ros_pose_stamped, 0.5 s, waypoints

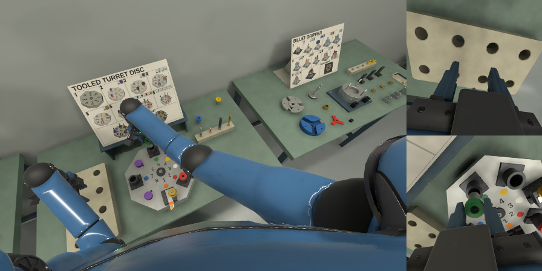R 557 152 1001, 0 0 -100, -28 -96 0, 33. L 375 424 972, 0 0 -100, -97 -25 0, 52. Base. Head -11 58. Camera 97 -14 1718, 52 -10 -85, -20 -98 0
right_pose: {position: {x: 0.5573, y: 0.1517, z: 1.0006}, orientation: {x: 0.990, y: -0.139, z: 0.001, w: 0.000}}
right_gripper: {position: 0.0331}
left_pose: {position: {x: 0.3749, y: 0.4240, z: 0.9724}, orientation: {x: 0.792, y: -0.611, z: 0.001, w: 0.000}}
left_gripper: {position: 0.0516}
base: {forward: 0.0000, left: 0.0000, turn_left: 0.000}
head: {pan: -0.199, tilt: 1.016}

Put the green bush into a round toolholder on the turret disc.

right_pose: {position: {x: 0.5573, y: 0.1517, z: 0.9706}, orientation: {x: 0.990, y: -0.139, z: 0.000, w: 0.001}}
right_gripper: {position: 0.0221}
left_pose: {position: {x: 0.3751, y: 0.4240, z: 0.9723}, orientation: {x: 0.789, y: -0.615, z: 0.001, w: 0.001}}
base: {forward: 0.0001, left: 0.0002, turn_left: -0.001}
head: {pan: -0.197, tilt: 1.016}
